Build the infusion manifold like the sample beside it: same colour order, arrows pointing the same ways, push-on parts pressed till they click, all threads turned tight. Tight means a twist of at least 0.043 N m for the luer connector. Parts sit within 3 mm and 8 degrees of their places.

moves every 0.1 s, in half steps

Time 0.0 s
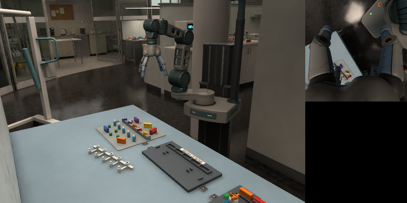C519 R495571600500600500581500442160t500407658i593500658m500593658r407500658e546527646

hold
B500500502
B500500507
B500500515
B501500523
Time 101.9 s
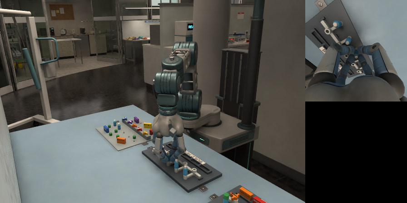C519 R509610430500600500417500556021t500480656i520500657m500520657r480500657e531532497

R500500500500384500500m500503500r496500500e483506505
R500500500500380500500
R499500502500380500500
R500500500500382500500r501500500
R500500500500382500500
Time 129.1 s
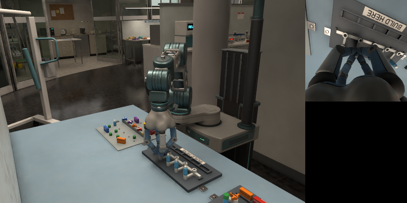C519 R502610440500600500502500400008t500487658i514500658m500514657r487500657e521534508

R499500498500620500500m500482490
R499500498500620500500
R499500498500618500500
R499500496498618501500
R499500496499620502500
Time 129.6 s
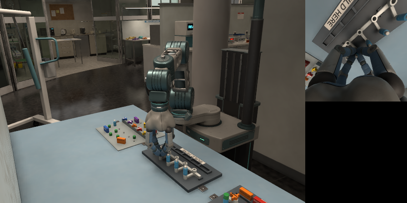C519 R503610440500600500413500450008t500487658i514500658m500514657r487500657e523532507

R499498496501620502500
R499500496500620500500e501500498
R498500499498620501500
R498498499498618501500
R498500499500620500500
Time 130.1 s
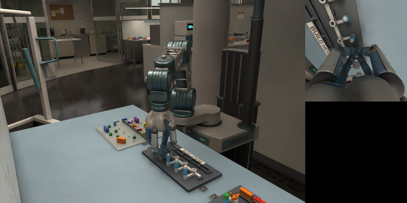C519 R503610440500600500415500553008t500488657i514500657m500514657r487500657e525531507

R498500499500602500500
R498498499500572500500
R498498499501540502500
R498498499501516502500
hold
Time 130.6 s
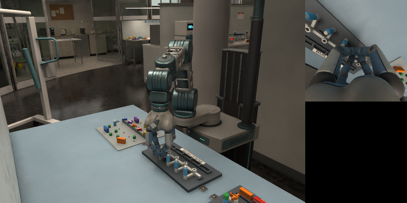C519 R503610439500600500448500585008t500488657i514500657m500514657r487500657e526531506

hold
R498498501500506500500t500510495i485499492m501486493r514499492
R498498501500510500500t500503499i495500498m500495498r505500498
R498498499500488500500t500499500i501500500m500501500r499500500
R498500499500456500500t500497500i503500500m500503500r497500500
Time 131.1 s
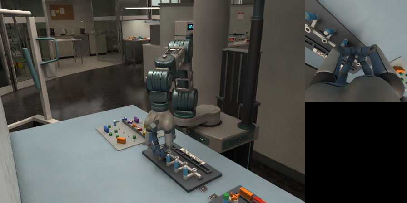C519 R503610439500600500448500585010t500486658i515500658m500516658r486500658e526531506

R498500501500420500500t500495499i505500499m500505499r495500499
R498500501500394500500t500491499i507500499m500508499r492500499
R500500500499382498500t500493500i505500500m500505500r493500500
R500500500499382498500t500497500m500502500r497500500
R501498502500382500500
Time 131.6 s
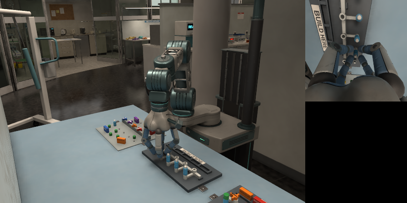C519 R502610439500600500400500502026t500478657i521500657m500523657r477500657e524532507

R501498502500380500500r501500500
R500500500500380500500
R498500499500382500500e487508504
R500500500500382500500
R500500500500380500500
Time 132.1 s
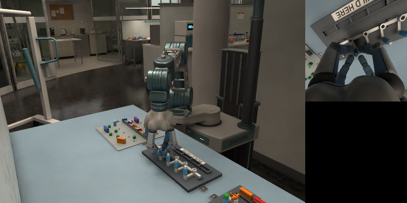C519 R502610440500600500451500413025t500478657i521500657m500522657r478500657e522533508

R500500500500380500500
R502500499500380500500
R501500502500382500500
R500498500500382500500
R500498500500382500500
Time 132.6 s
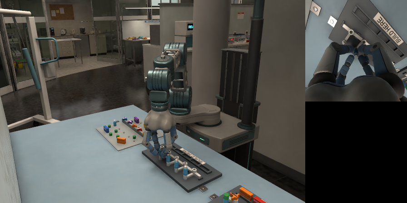C519 R502610439500600500553500415025t500478657i521500657m500522657r478500657e521534508

R500500500500380500500
R500500500500380500500m500500501
R500500500500382500500
R500500500500382500500
R500500500500386500500t500504500i495500500m500495500r504500500
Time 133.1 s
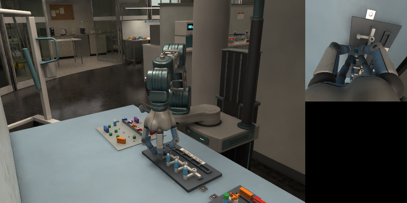C519 R502610439500600500600500506025t500478657i521500658m500522658r478500657e520535508

R500498500500412500500
R500498500500448500500t500504500i495500500m500495500r504500500
R500500500500490500500t500505500i495500500m500495500r504500500
R500500500500526500500i495500500m500495500r504500500e499504502
R500500500500568500500t500505500i499500500m500495500r504500500
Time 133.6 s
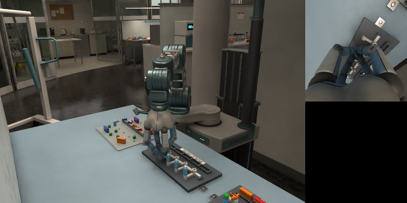C519 R502610439500600500596500529012t500485657i516500658m500516658r484500657e520535509

R500500500500600500500t500505500i500500499m500500499r504500500
R500502500501616502500t500501499i496500498m500497498r501500499
R500502500501620502500t500505497i488500495m500489495r507500496
R502502499500620500500t500509494i481500491m500481491r514500492
R499500498500618500500t500513493i479500488m500479488r518500490
